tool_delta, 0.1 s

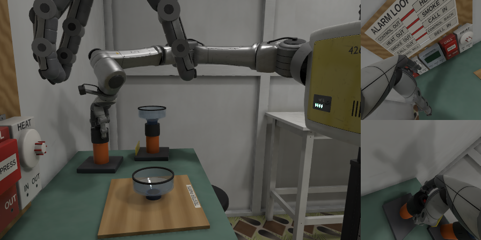R -281 221 877, 0 100 1, -52 0 85, 59, tips 13 15 133, 26 89 136, 7 90 135, -11 44 64. L -54 -1 259, 0 100 0, 98 0 22, 104, tips 9 10 133, 25 -112 135, 7 -113 135, -11 -113 131. Base. Camera 347, 0 19 98, 100 -1 0

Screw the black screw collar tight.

R499500500501501444502t500498501i500501500m500500500r500500501 L501500500500500500500 B500500500
